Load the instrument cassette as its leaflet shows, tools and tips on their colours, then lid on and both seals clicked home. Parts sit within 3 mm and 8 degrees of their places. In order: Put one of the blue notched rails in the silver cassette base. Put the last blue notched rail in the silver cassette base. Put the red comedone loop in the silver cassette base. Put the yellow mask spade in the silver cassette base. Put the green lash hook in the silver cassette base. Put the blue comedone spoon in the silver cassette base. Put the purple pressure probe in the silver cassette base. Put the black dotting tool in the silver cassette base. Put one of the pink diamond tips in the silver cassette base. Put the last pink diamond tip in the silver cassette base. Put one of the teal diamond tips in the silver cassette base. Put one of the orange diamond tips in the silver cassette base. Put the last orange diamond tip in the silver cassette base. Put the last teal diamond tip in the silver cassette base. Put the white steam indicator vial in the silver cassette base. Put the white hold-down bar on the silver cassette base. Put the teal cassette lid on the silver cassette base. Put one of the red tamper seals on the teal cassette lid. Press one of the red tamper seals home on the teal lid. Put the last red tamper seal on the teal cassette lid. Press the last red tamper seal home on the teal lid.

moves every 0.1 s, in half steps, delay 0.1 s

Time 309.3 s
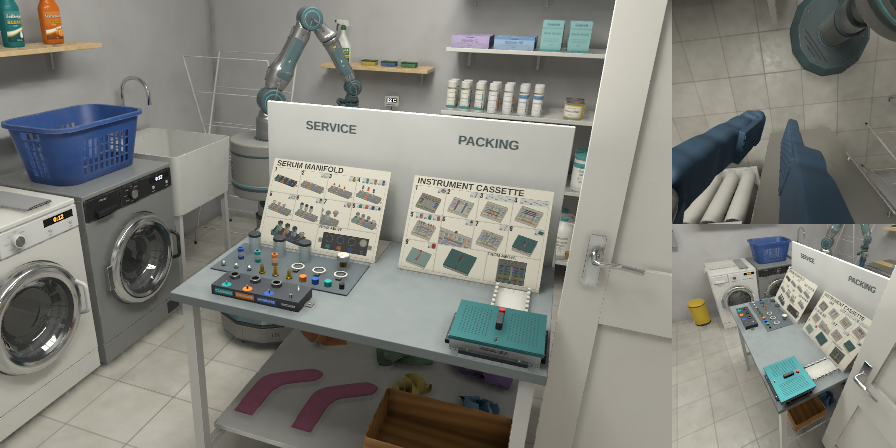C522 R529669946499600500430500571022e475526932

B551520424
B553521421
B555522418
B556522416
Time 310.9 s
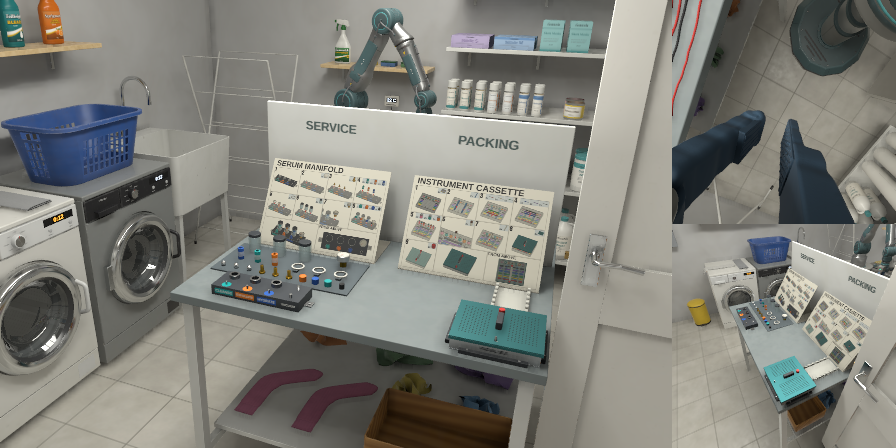C522 R602669861500600501520499598022e560526899

B543518435
B540516440
B537515445
B533514450
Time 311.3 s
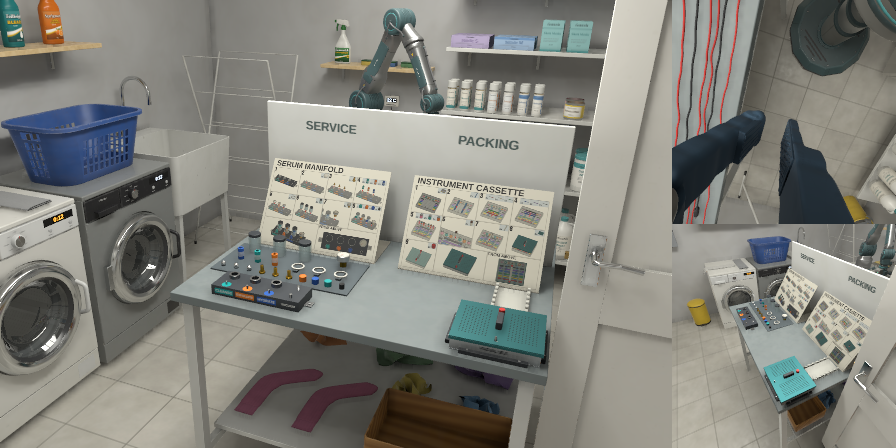C522 R605669839500600501538499592022e570526883

B529513455
B525511462
B521510468
B517508474
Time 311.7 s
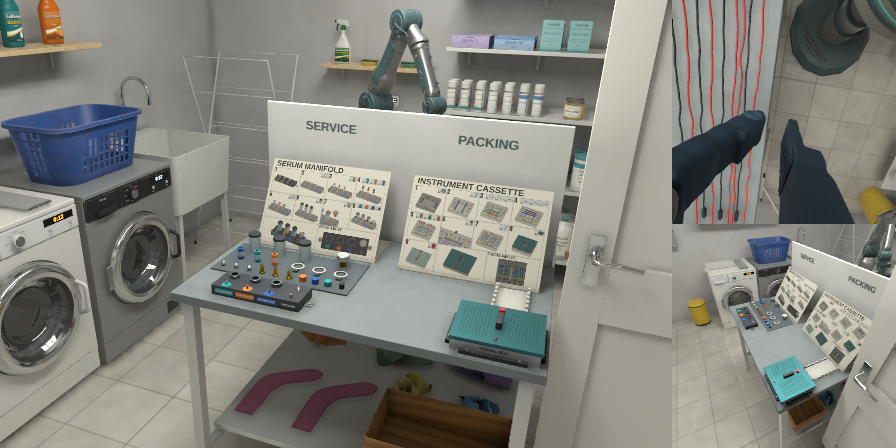C522 R604669824500600501549499587022e576526871

B513506480
B509504487
B504502494
hold
